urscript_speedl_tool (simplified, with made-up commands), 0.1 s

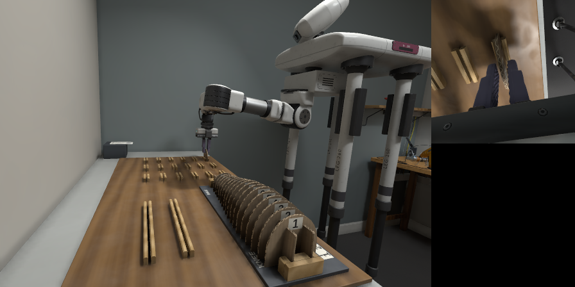R -42 223 1156, 0 100 0, 95 0 31, 14. Base. Camera 286, 1 16 99, 100 -5 0

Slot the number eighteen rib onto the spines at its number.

speedl(in_tool([0.000, 0.000, 0.000, 0.00, 0.00, 0.00]), a=5)
rq_move(255)
set_base([0.000, 0.000, 0.00])
